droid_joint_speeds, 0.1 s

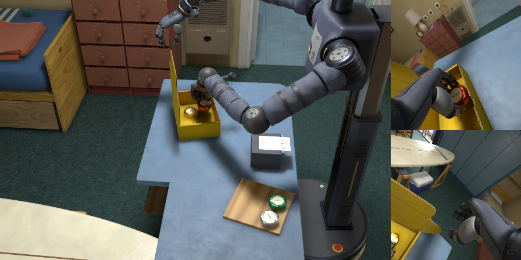R joints 89 40 -80 89 62 -68 42, 668 -171 287, 7 1 -100, 98 16 7, 28, tips 15 26 124, 21 68 125, 4 68 125, -12 69 122, -28 71 109. L joints 59 17 -74 83 70 -56 -16, 521 -67 63, 0 1 -100, -25 97 1, 51, tips 15 -11 124, 21 -77 125, 4 -78 125, -12 -71 122, -27 -73 109. Torso joints 750. Base. Camera 504 1546 1236, 3 -77 -63, -100 -2 -2

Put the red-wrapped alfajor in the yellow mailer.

[0.01, 0.00, 0.01, -0.01, 0.01, -0.01, -0.01, 0.72, 0.000, 0.000, 0.000, 0.000, 0.000, 0.000, 0.000, 0.000, 0.000, 0.000, 0.000, 0.000, 0.000, 0.000, 0.000, -0.09, -0.06, -0.10, -0.18, -0.01, 0.18, -0.11, 0.63, 0.000, 0.000, 0.000, 0.000, 0.000, 0.000, 0.000, 0.000, 0.000, 0.000, 0.000, 0.000, 0.000, 0.000, 0.000, -0.008, 0.000, 0.000, 0.00]
